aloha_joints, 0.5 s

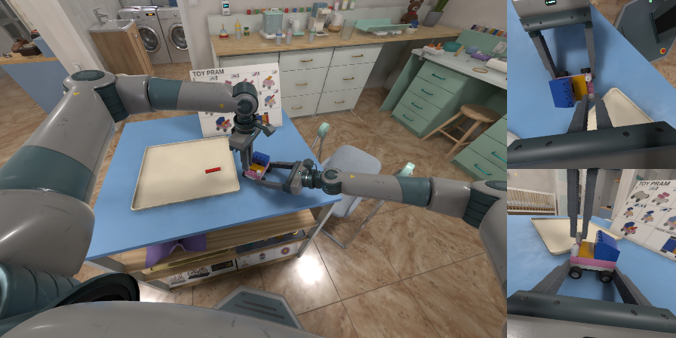R joints 71 35 -104 104 -30 0 -83, 594 68 821, 25 90 -34, 96 -27 0, 95. L joints 91 33 -96 108 -91 85 -30, 569 130 883, 0 0 -100, -96 27 0, 15. Torso joints 656. Base. Head 12 49. Camera 132 16 1378, 64 13 -75, 20 -98 0
[1.591, 0.575, -1.672, 1.889, -1.589, 1.479, -0.527, 0.11, 1.231, 0.609, -1.823, 1.808, -0.527, -0.006, -1.443, 0.74, 0.656, 0.000, 0.000, 0.000, 0.202, 0.851]

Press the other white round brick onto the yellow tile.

[1.576, 0.574, -1.679, 1.885, -1.606, 1.469, -0.528, 0.00, 1.230, 0.610, -1.824, 1.807, -0.528, -0.005, -1.444, 0.66, 0.656, 0.000, 0.000, 0.000, 0.201, 0.851]
